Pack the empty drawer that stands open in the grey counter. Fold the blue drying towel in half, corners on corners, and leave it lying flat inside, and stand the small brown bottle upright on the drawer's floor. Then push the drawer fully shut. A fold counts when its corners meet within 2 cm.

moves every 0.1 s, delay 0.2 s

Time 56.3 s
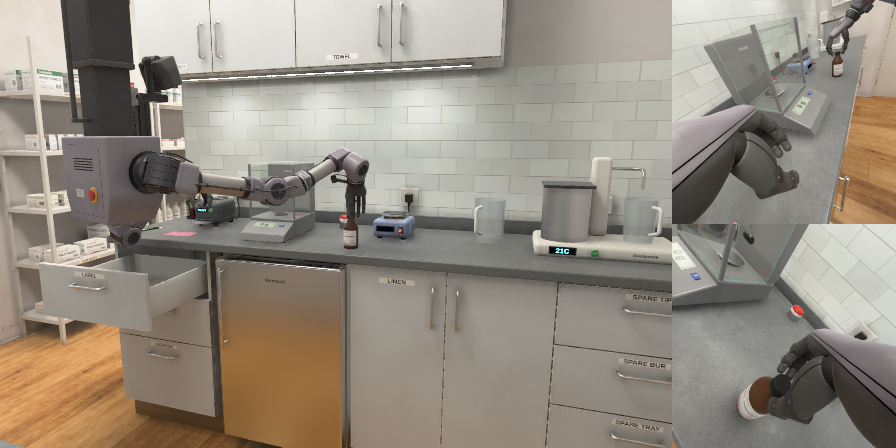C510 R514574712500600500500500600032t515523624i523571625m505569625r487568622l467571610e447543652 L361570755522593471411506455028t515475624i522432625m505432625r487431622l467431609e291593730

Rt500504500i500496500m500495500r501494500l501495500
Rt500505500i500496500m500495500r500495500l501495500
Rt500499500i500496500m500495500r501494500l501494500
Rt500499500i500496500m500500499r501494500l501494500
Rt500509498i500497499m500498499r500499500l501497500
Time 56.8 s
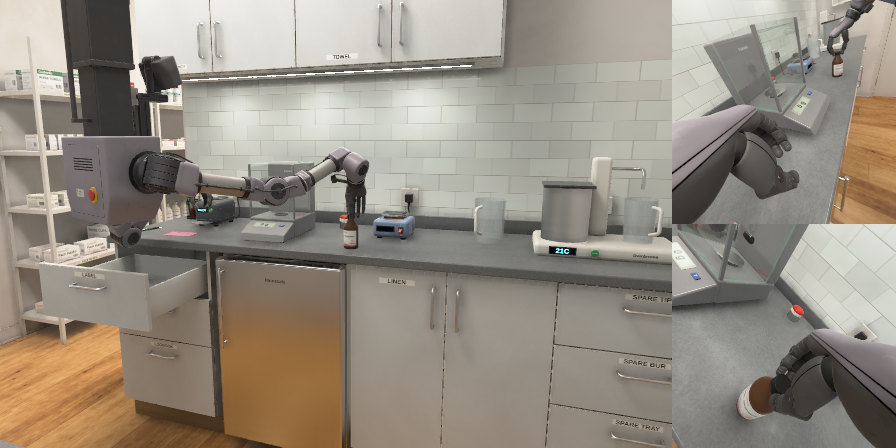C510 R514574712500600500500500600023t515526625i522565625m505563626r488559622l469563610e447543652 L361570755522593471411506455028t515475624i522432625m505432625r487431622l467431609e291593730

Rt502527492i499491497m500494498
Rt504540483i499484494m500490496
Rt504531488i499485495m500490496
Ri499483494m500488495l500499500
Rt505528489m500487495r500499500
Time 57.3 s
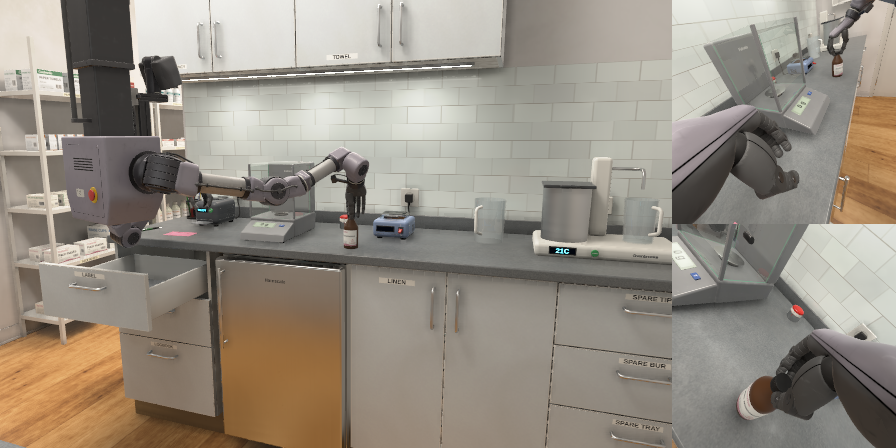C510 R514574712500600500500500600019t514530624i522565625m505565626r488558622l469560610e447543652 L361570755522593471411506455028t515475624i522432625m505432625r487431622l467431609e291593730

hold
hold
R499493500
R499485500
R499476499t505530488i498482494m500487495
R497473495t506534485i498479492m500485494
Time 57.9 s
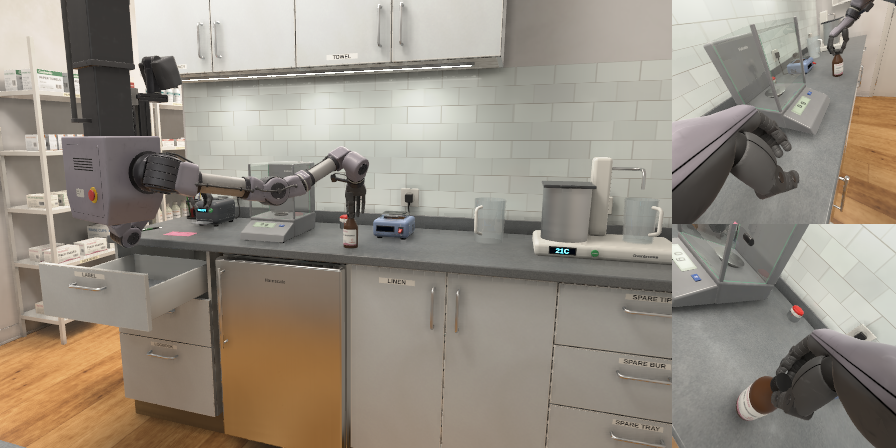C510 R513571712500600500500500600020t514530624i522565625m505564626r488557622l469559610e447542652 L360570755522593471411506455028t515475624i522432625m505432625r487431622l467431609e291593730

R491477487500497500500t507538482i498477491m500484493
R483486478500493500500t507539481i498476491
R476493469500490500500
R472499464500489501500
R471501461499489501500
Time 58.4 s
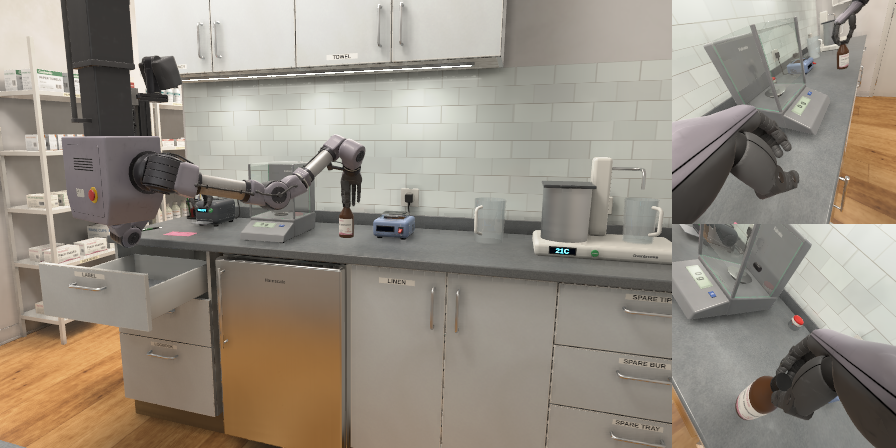C510 R507561703501600500491500600019t514531624i522565625m505564626r488557622l469559610e449550646 L360570755522593471411506455028t515475624i522432625m505432625r487431622l467431609e291593730

R470502461499489501500
R473502464500490501500
R475501467500491501500
R481500475500492501500
R488500484500495502500
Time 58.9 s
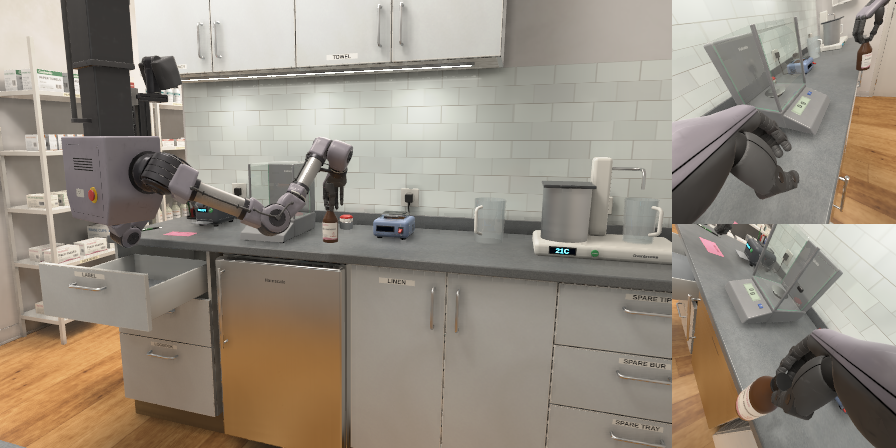C510 R492562684501600500473500596019t514531624i522565626m505564626r488557622l469559610e451565624 L360570755522593471411506455028t515475624i522432625m505432625r487431622l467431609e291593730

R494500492
R498500498500499501500
hold
hold
B500501500
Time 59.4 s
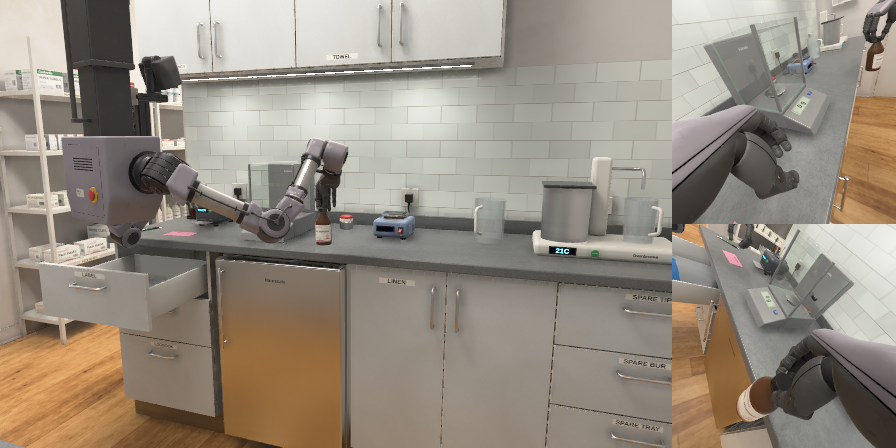C510 R488563680500600500468500595019t514531624i522565626m505564626r488557622l469559610e451566618 L360570755522593471411506455028t515475624i522432625m505432625r487431622l467431609e291593730

B497503500
R500499500 B493507501
Rt508538481i498475489m500483492 B488513502
B484518503
B480523503
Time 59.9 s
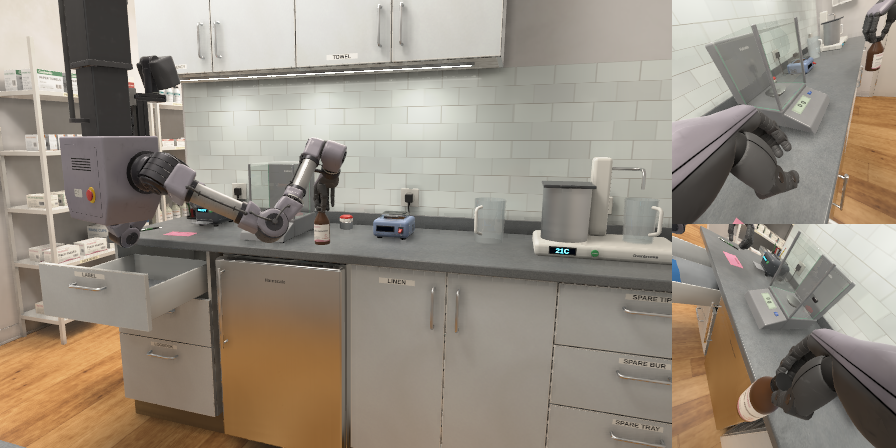C510 R485562680500600500468500595019t514531624i522565626m505564626r488557622l469559610e448566618 L357570755522593471411507454028t515475624i522432625m505432625r487431622l467431609e287593730

B475528504
B470533505
B466537505
B464540505
B461543506
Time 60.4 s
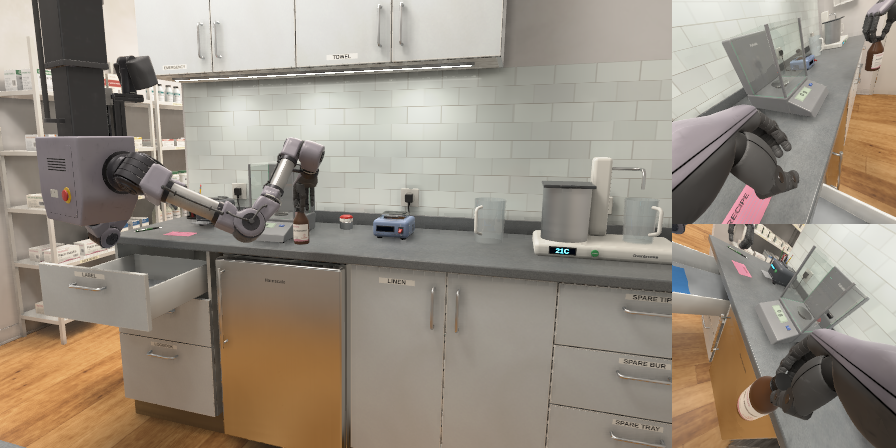C510 R462563681500600500467500594019t516530624i522565625m505563626r488557622l469559610e427566619 L333570754522593471412506453028t515475624i522432625m505432625r487431622l467431609e264593728

B458546507
B456549507
B454551507
B451553508
B451554508
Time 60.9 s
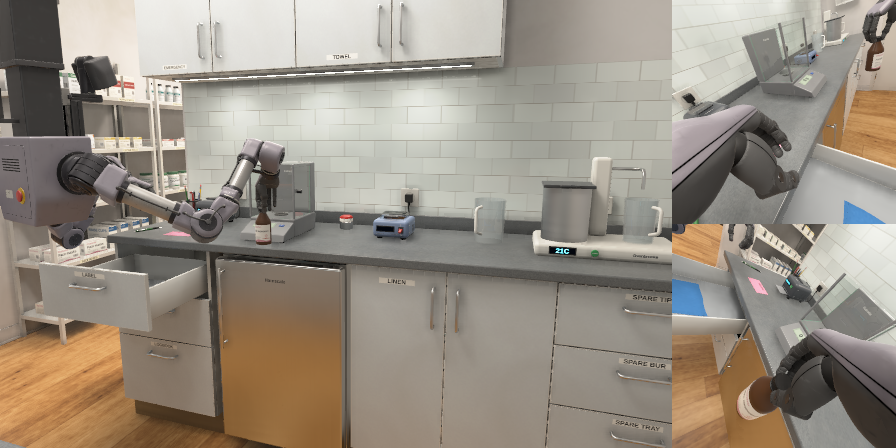C510 R423562683500600500464500593019t516530624i522565625m505563626r488557622l469559610e393566620 L292570752523593472413506451028t515475624i522432625m505432625r487431622l467431609e228593724

B450555508
B450555508
B452553508
B453552507
B453552507
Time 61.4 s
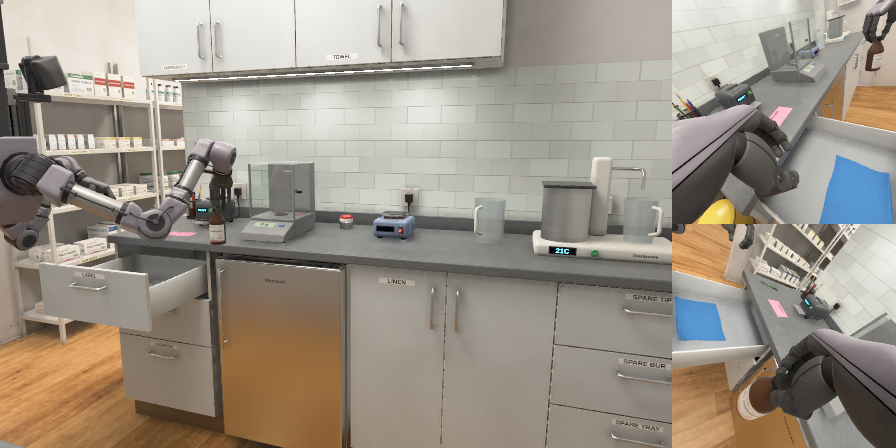C510 R386563683500600500462500592019t516530624i522565625m505563626r488557622l469559610e354566620 L253570749524593472415506448028t515475624i522432625m505432625r487431622l467431609e186593719

B455550507
B458546507
B461542506
B464539506
B468536505
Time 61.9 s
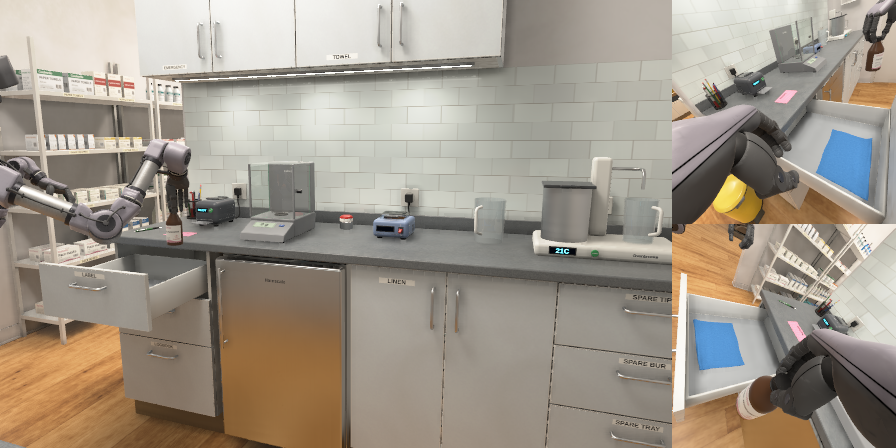C510 R350563683500600500459500591019t516530624i522565625m505563626r488557622l469559610e319566618 L215570745524593473416506446028t515475624i522432625m505432625r487431622l467431609e148593713

Rt505538482 B472532504
B476527504
B480522504
B484518503
B489512501
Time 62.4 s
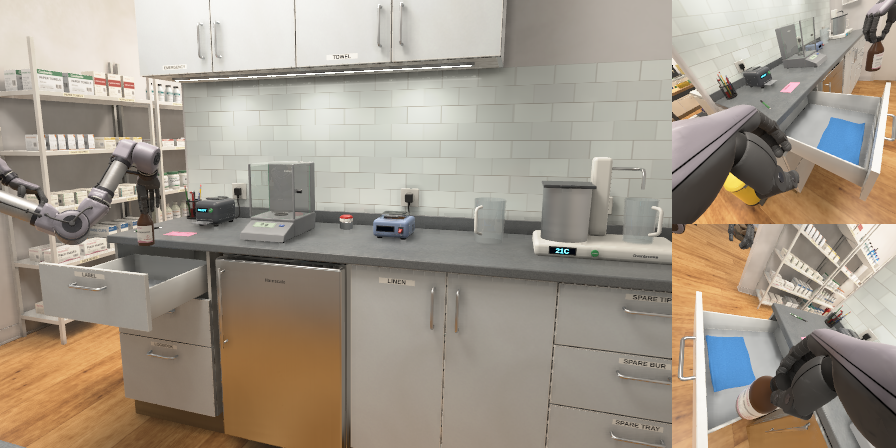C510 R327563682500600500458500591019t515530624i522565625m505563626r488557622l469559610e298566617 L192570742525593474417506445028t515475624i522432625m505432625r487431622l467431609e125593709

B493507501
hold
hold
hold
hold
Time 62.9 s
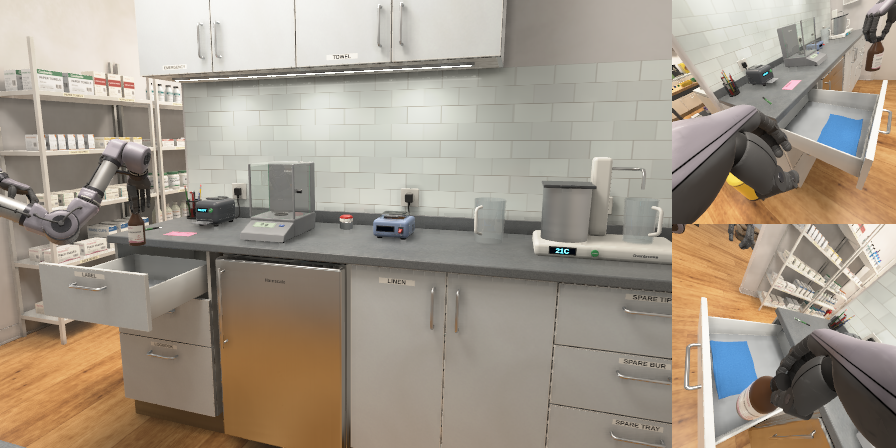C510 R322563682500600500457500590019t515530624i522565625m505563626r488557622l469559610e293566616 L187570741525593474417506444028t515475624i522432625m505432625r487431622l467431609e120593708

hold
hold
hold
R500508501
R499519501
R497532502
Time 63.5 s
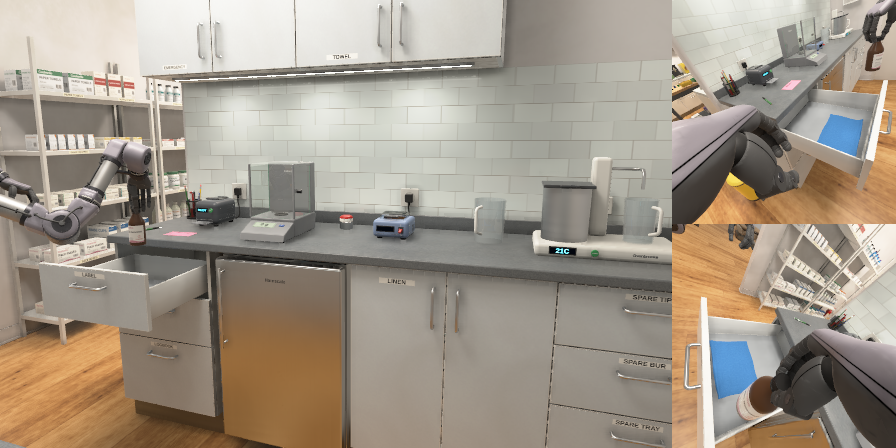C510 R322563682500600500457500590019t515530624i522565625m505563626r488557622l469559610e293566616 L187570741525593474417506444028t515475624i522432625m505432625r487431622l467431609e120593708

R497540502
R497545502
R498545501
R499544501
R500544500
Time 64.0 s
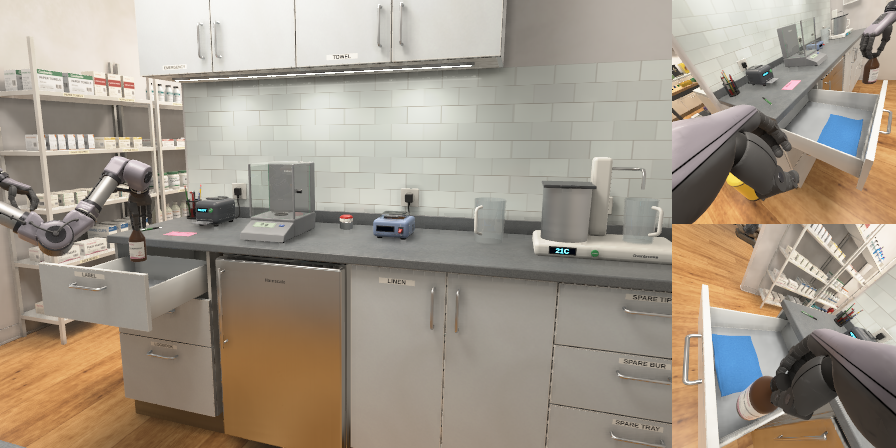C510 R321582683500600500457500590019t515530624i522565625m505563626r488557622l469559610e288577611 L187570741525593474417506444028t515475624i522432625m505432625r487431622l467431609e120593708

R500543500
R500543500
R500542500
R500541500
R500537500
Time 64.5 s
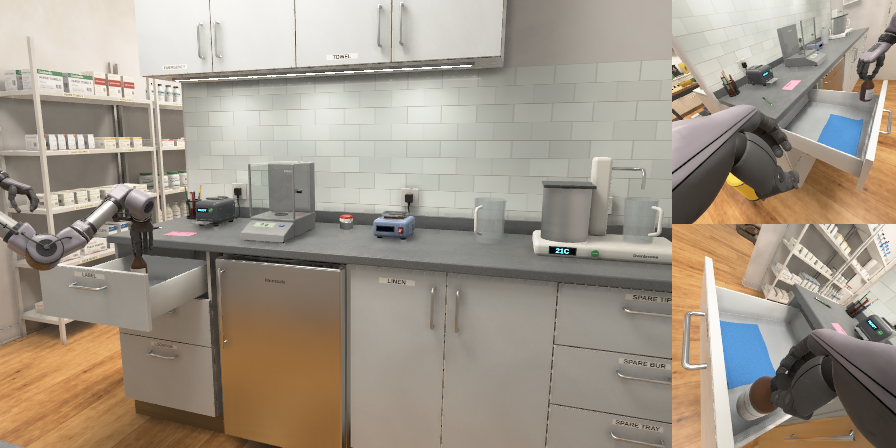C510 R321609683499600500457500590019t515530624i522565625m505563626r488557622l469559610e281585608 L187570741525593474417506444028t515475624i522432625m505432625r487431622l467431609e120593708

R500531500
R501522501
R501514500
R500510500
R500510500
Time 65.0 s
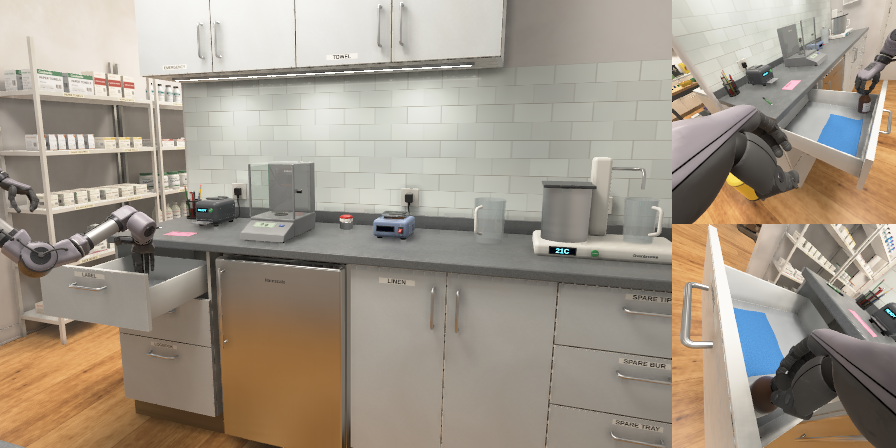C510 R321624683500600500457500590019t515530624i522565625m505563626r488557622l469559610e277589608 L187570741525593474417506444028t515475624i522432625m505432625r487431622l467431609e120593708

R500510500
R500508500t507538482
R500505500
hold
hold
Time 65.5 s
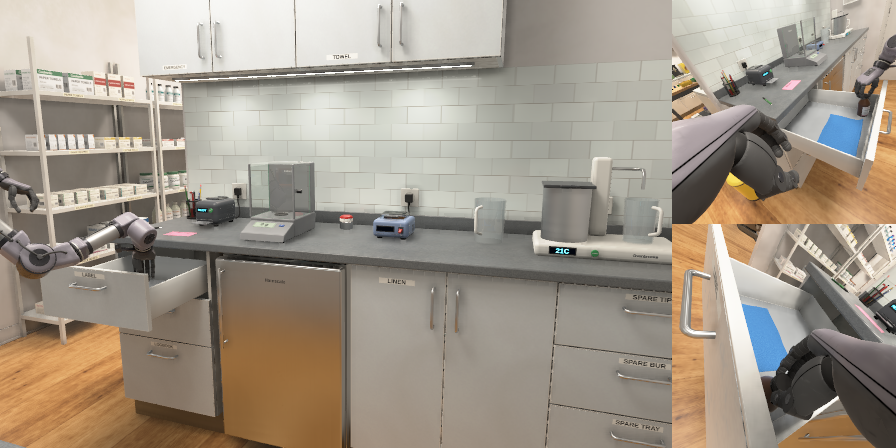C510 R321629683500600500457500590019t515530624i522565625m505563626r488557622l469559610e276590608 L187570741525593474417506444028t515475624i522432625m505432625r487431622l467431609e120593708

R500501500
Rt505530489i498481493m500488495
Rt502511497i499493498m500496498
Rt500499500i500501500m500501500
Rr500501500l500501500
Ri500501500m500501500r500502500l500502500
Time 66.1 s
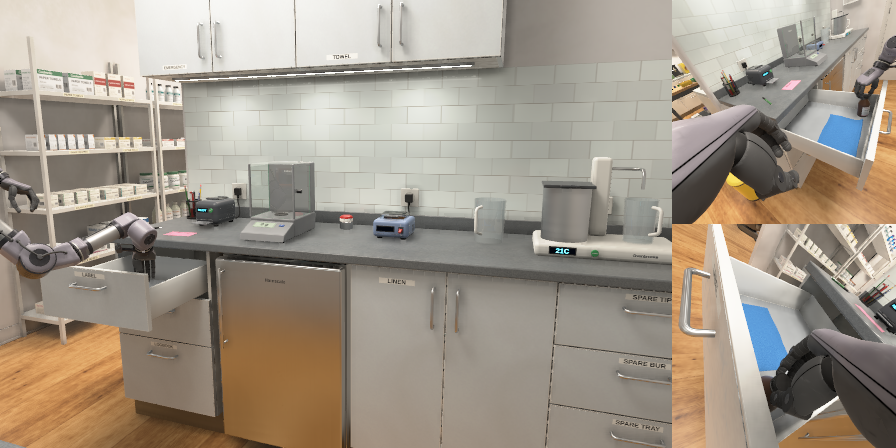C510 R321629683500600500457500590021t515528624i522566625m505564625r488557622l469559610e276590609 L187570741525593474417506444028t515475624i522432625m505432625r487431622l467431609e120593708

Rt500500499i500501500m500501500
Rt500498500i500503500m500503500r500504500l499504500
Rt500493500i501507500m500507500r499508500l498507500
Rt500492500i501507500r499512500l498508500
Ri500504500r499510500l498508500
R500500500t500499500i500500499l499506500
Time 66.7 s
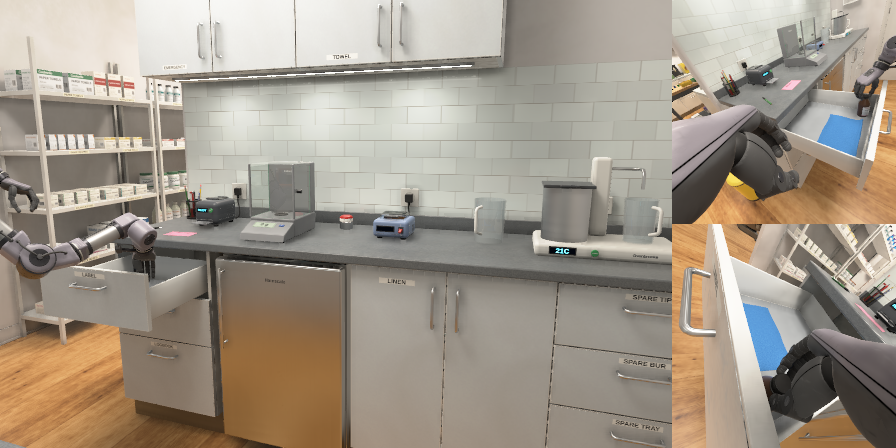C510 R321629683500600500457500590032t515523624i523571625m505569626r488564622l468565610e275590609 L187570741525593474417506444028t515475624i522432625m505432625r487431622l467431609e120593708

Rt500502500i500498500
hold
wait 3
R501500500
hold
hold
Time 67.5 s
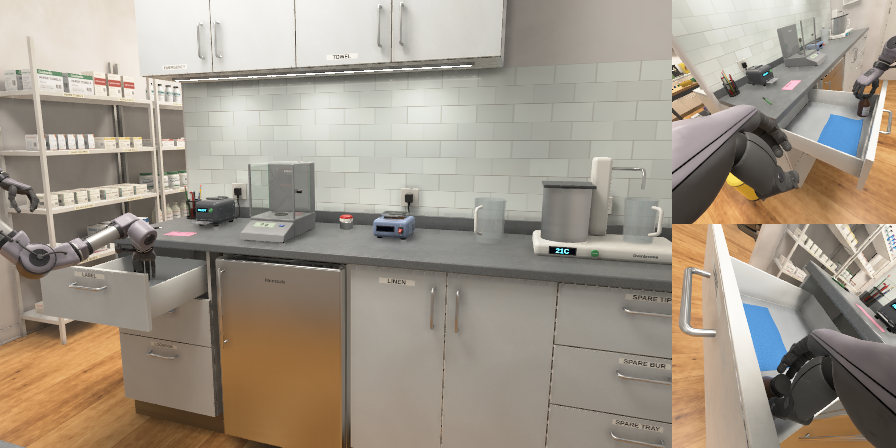C510 R321629683500600500457500590036t515522624i523572625m505572626r487572622l467572610e276590609 L187570741525593474417506444028t515475624i522432625m505432625r487431622l467431609e120593708

hold
R500491500
R500480500
R501469500
R500461500
R498459499
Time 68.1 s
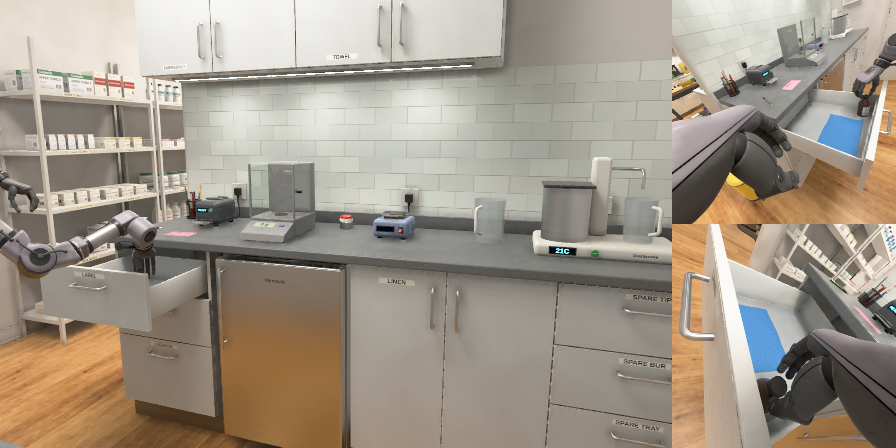C510 R321623683500600500457500590036t515522624i523572625m505572626r487572622l467572610e278588608 L187570741525593474417506444028t515475624i522432625m505432625r487431622l467431609e120593708

R496460498500501500500
R490467495503504501500
R482477490507508502500
R474488485509511502500
R468496483511513502500
